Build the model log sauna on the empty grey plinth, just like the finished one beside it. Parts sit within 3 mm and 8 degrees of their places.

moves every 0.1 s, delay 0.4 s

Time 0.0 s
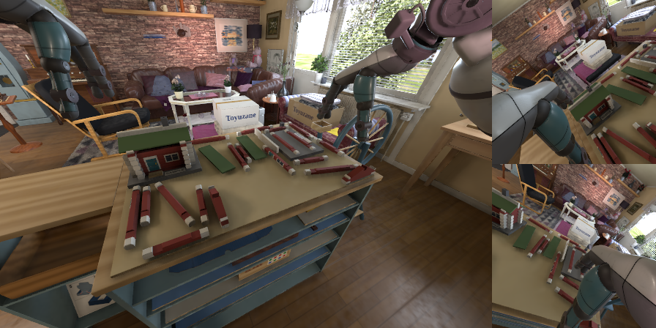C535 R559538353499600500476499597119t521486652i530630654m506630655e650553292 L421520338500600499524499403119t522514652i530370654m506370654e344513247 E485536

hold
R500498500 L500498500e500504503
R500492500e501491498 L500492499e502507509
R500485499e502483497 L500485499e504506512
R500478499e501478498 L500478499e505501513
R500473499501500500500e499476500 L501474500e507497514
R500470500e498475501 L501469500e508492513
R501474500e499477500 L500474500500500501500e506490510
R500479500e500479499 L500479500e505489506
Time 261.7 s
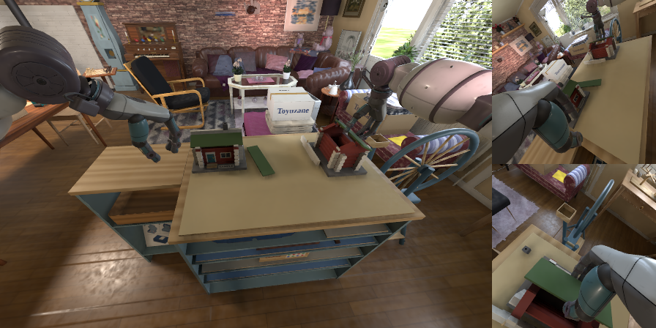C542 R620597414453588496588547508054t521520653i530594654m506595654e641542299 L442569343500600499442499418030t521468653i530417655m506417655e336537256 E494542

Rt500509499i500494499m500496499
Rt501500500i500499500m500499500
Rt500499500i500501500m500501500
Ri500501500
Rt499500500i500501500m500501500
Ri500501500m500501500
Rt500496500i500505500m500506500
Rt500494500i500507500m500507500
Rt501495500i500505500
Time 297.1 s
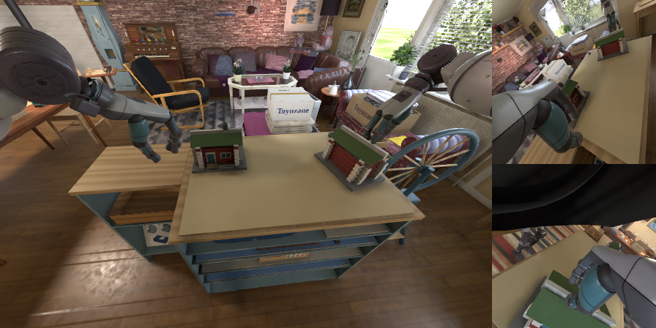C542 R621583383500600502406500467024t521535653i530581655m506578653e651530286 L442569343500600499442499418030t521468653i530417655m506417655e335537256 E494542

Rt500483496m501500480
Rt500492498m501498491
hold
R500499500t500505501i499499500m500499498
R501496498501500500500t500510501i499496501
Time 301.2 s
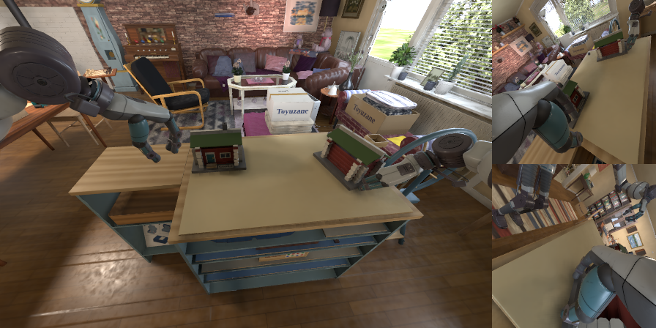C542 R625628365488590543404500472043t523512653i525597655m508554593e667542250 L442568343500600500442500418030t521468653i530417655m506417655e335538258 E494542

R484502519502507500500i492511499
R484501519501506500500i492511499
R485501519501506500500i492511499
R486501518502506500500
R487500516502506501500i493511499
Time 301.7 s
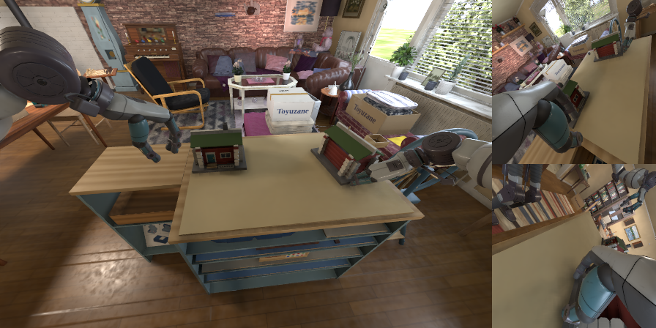C542 R620629370491590543402500480042t521514653i523599654m508554593e666543252 L442568343500600500442500418030t521468653i530417655m506417655e335538257 E494542

R489500514501505501500
R491500514501504501500
R493500512t499500500i494511499
R494500511502503501500
R495500510t498499501
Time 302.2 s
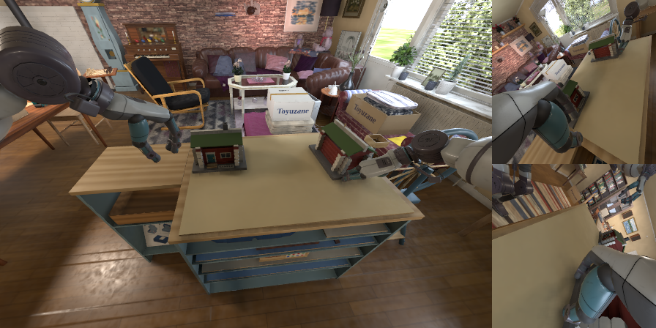C542 R614629375495590544401501488042t520515653i521601654m508554593e665543256 L442568343500600500442500418030t521468653i530417655m506417655e335537257 E494542

hold
Rt498498500
Rt498498500i495512499
R497500508501502501500t498497500
R500499503501501501500t499497500
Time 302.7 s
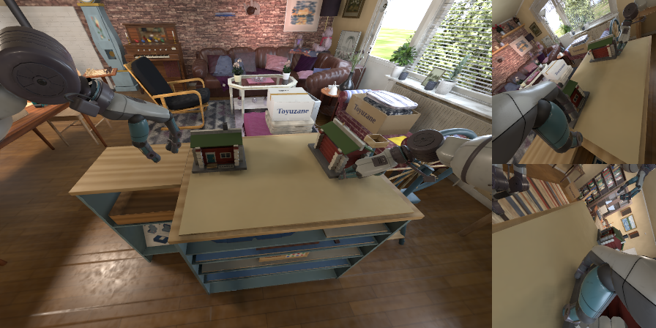C542 R613629376496590544401501490041t521516653i521601655m508554593e665544257 L442568343500600500442500418030t521468653i530417655m506417655e335537257 E494542

R502497499501499501500
R502490498t499497500
R501484499t499500500i499506499
R500479501t500508500i502490501m500500498
R499480503t501516499i503481501m500499496
R499485505t501518498i503479500
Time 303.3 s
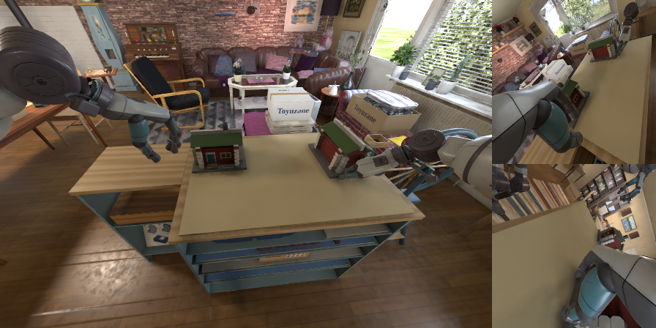C542 R614628375496589545401501489046t522514653i520608655m508554593e666543255 L442569343500600499442499418030t521468653i530417655m506417655e335537256 E494542

R500490506t500493500i501504499m500500502
R500494505i499507500
R499497503t499493501i499500500
R499499501t500498500i500497500
Rt500497500i500501500
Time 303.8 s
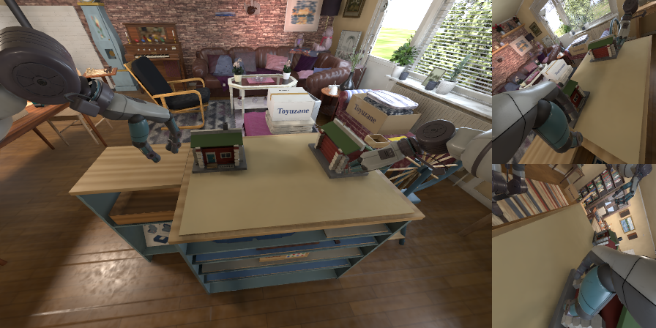C542 R614619376495589545401500489024t522529652i522594655m508553590e666542254 L442569343500600499442500418030t521468653i530417655m506417655e335537257 E494542

hold
hold
R500500502
R499500503
R499500504
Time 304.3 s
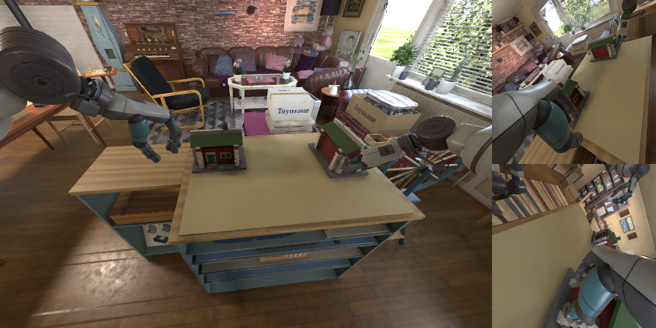C542 R613618378495589545401500489039t521517653i521599655m508554593e666542255 L442569343500600499442499418030t521468653i530417655m506417655e336537256 E494542

R500500503
R500500503
R500500503
hold
R500501502
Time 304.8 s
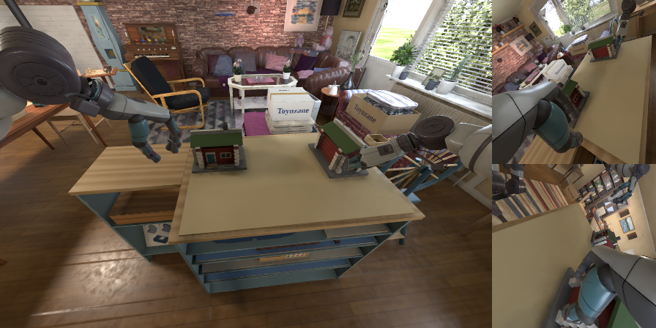C542 R613618379495589545401500489043t521514653i521602655m508554593e666542256 L442569343500600499442499418030t521468653i530417655m506417655e336537256 E494542

Rt499499500
hold
R500500501i500501499
Rt498499500
hold
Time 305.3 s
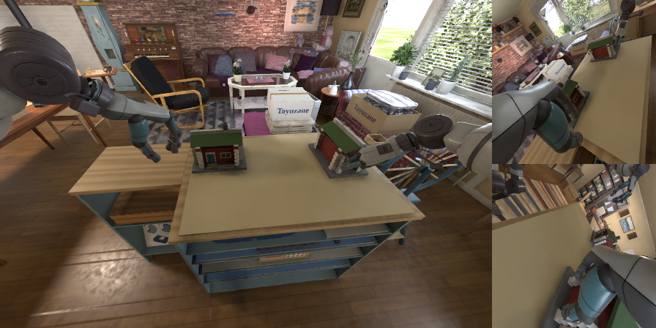C542 R613618380495589545401500489044t522514653i521602654m508554593e665542257 L442569343500600499442499418030t521468653i530417655m506417655e336537257 E494542

hold
R500500499
R501500496
R501497490i500500501
R502493485
R502487481t501500500
R502482479
R502479483
R502481488
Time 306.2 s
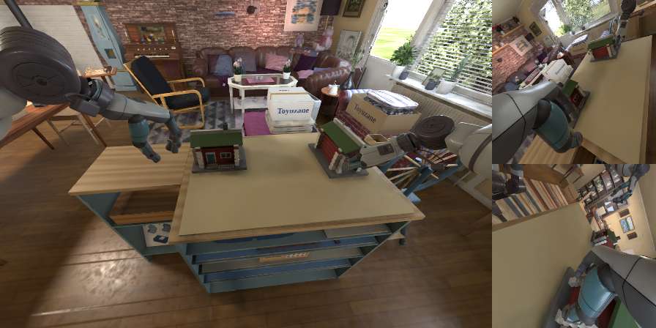C542 R613618378495589545401500489045t520513653i521603654m508554593e666542255 L442569343500600499442499418030t521468653i530417655m506417655e336537256 E494542

R501489495
R500496498
hold
hold
R500494500t500501500i500499500
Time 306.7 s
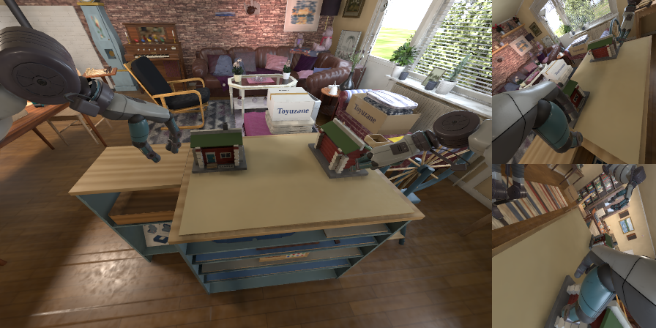C542 R614608369495589545401500489044t521513653i521603655m508554593e669540245 L442569343500600499442500418030t521468653i530417655m506417655e336537257 E494542

R500486500t500505500i500495500
R500474500t500508500i500492500
R500465502500501500500t500511500i500490500
R500457513498506500500t500511500i501490500
R501456526496513500500t500510500i501489500
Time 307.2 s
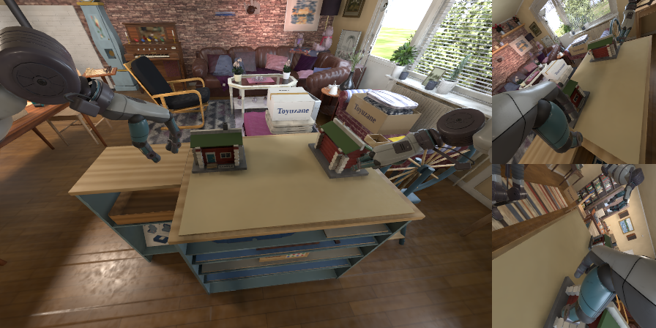C542 R614606369495589545401500489044t521514653i521602655m508554593e669540244 L442569343500600499442499418030t521468653i530417655m506417655e335537256 E494542

R501463541494521500500t500508500i501494500e493493531
R502472552493527500500t500503500i500495500e490489538
R503479558492530501500t500499500e485490545
R504486560492531502500t501503499i501494499m500500499e483493545
R504492561493531503500t500502500i500499500m500501500e480492547
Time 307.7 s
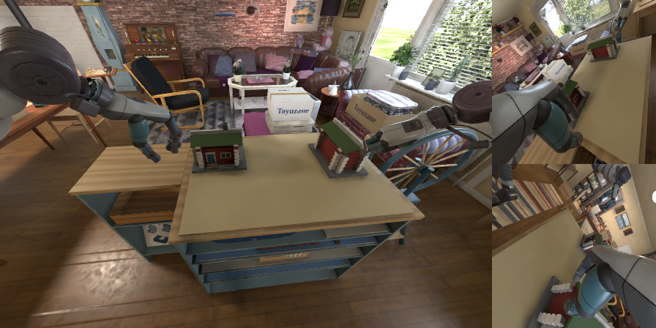C542 R615589374499590543400500498023t521528653i522588655m508554593e668538247 L442569343500600500442500418030t521468653i530417655m506417655e335537257 E494542

R505497561494532503500i500501500
R505501561494532503500m500500501
R505505562495532504500
R506511561496531505500e468493547
R506516559497531506500
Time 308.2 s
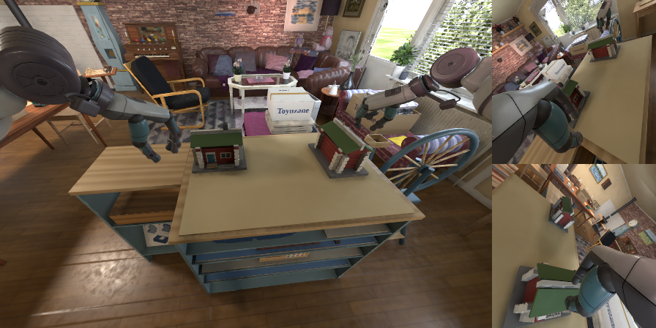C542 R617579401513596525412500547015t522532653i523581655m508554592e660534270 L442569343500600499442499418030t521468653i530417655m506417655e336537256 E494542

R506520557498530506500
R506529554498529506500
R507534551499527505500e458510542
R506540546499524505500e455514540
R505546538500520504500e457520535
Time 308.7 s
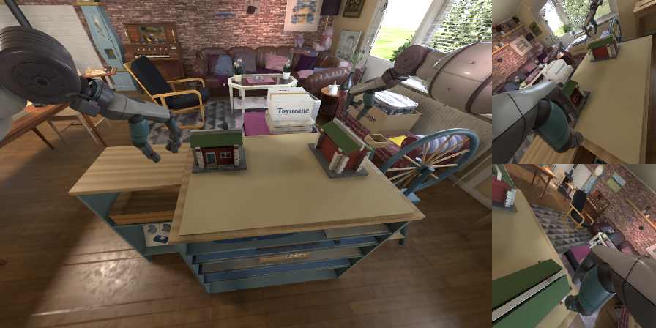C542 R620583434511599505454500589016t521532653i523583655m509554593e641531300 L442569343500600499442499418030t521468653i530417655m506417655e336538256 E494542

R504551530501516502500
R504550520502511501500
R503543512502506500500
R503532505501503500500
R500521502
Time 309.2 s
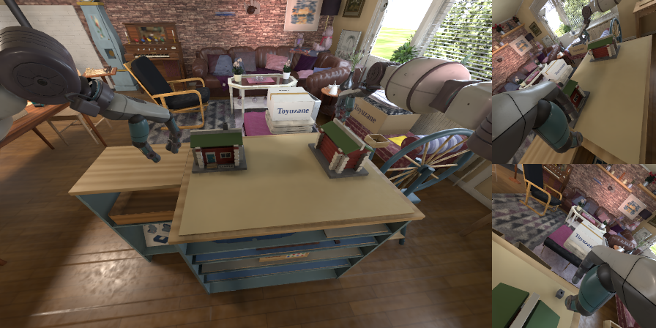C542 R623600455501600499491502600016t521532653i523583655m509554593e622537317 L442569343500600499443499418030t521468653i530417655m506417655e336537256 E494542

R500511500
hold
hold
hold
R501504500
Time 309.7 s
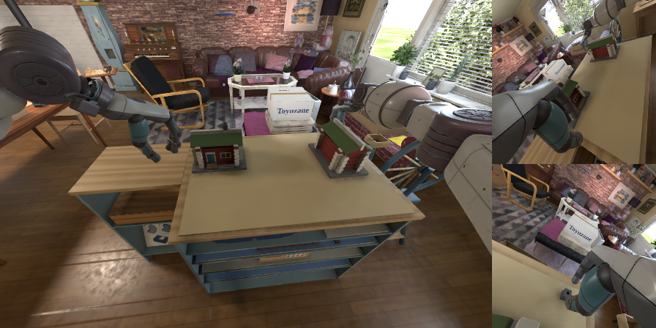C542 R623618460499600499503501600016t521532653i523583655m509554593e611548323 L442569343500600499442499418030t521468653i530417655m506417655e335537256 E494542

R501507499
R500511499
R500512499500500499500
R500512500
R500510500
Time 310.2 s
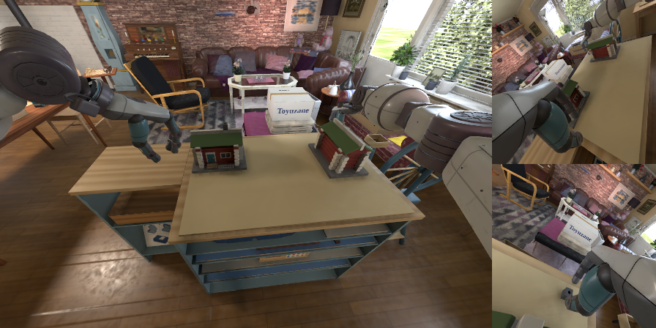C542 R624621460500600500503500600016t521532653i523583655m509554593e611549323 L442569343500600499442499418030t521468653i530417655m506417655e336537256 E494542

R500507500
R500505500
hold
hold
hold
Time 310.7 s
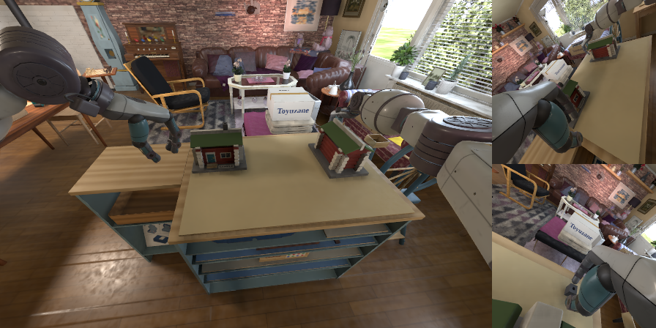C542 R624626460500600500503500600016t521532653i523583655m509554593e610552324 L442569343500600499442499418030t521468653i530417655m506417655e336537256 E494542

Rt500503500i500498500
R500500501t500506500i500495500
Rt500506500i500495500
R500500501t500505500i501494500
Rt500505500i501495500
Rt500505500i501494500
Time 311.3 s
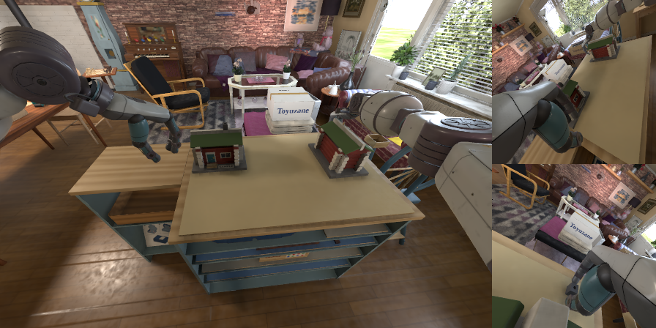C542 R624627460500600500503500600014t521534654i523582655m509554593e609553324 L442569343500600499442499418030t521468653i530417655m506417655e336537256 E494542

Rt501506498i501494498m500500499
R500499500t501512496i502488496m500499496
R500495500t502518494i503483494
R500489500m500500496
R500479499t501518494i502482494m500500496e509485497
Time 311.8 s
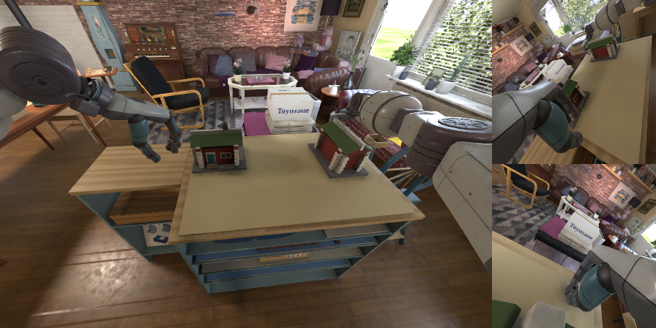C542 R624627461500600500503500600005t521540654i524576656m509554593e608553324 L442569343500600499442499418030t521468653i530417655m506417655e336537256 E494542

R500469498500499500500m500500496e512479495
R498458494t502517495m500500496
R496452489
R494450482m500500496
R492451477500499501500e535470475
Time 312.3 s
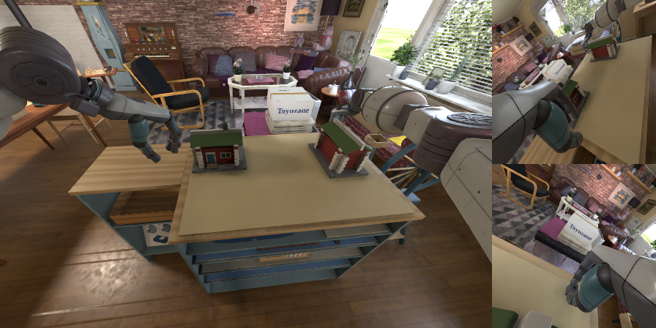C542 R624621460501600500503500600003t521541653i524576655m509554587e610550323 L442569343500600499442499418030t521468653i530417655m506417655e335537256 E494542

R491454472500498501500m500500496e535470472
R489456468499498501500
R487461463499498500500m500501498
R486465460499497500500
R485472457
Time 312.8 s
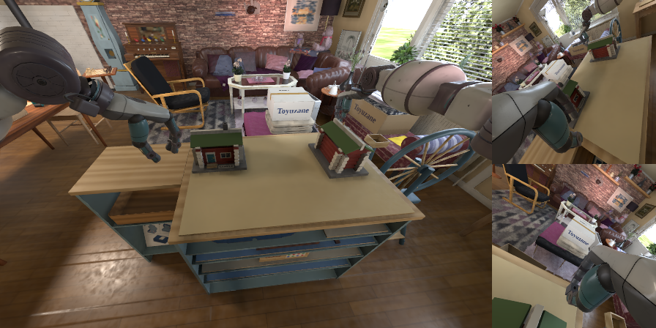C542 R621597453501600501501499600003t521541653i524576655m509554581e625535314 L442569343500600499442500418030t521468653i530417655m506417655e335537256 E494542

R485477456499497501500e527490468
R486487460e523494470
R489496467499498501500e518497477
R492506479e510502486
R496509490
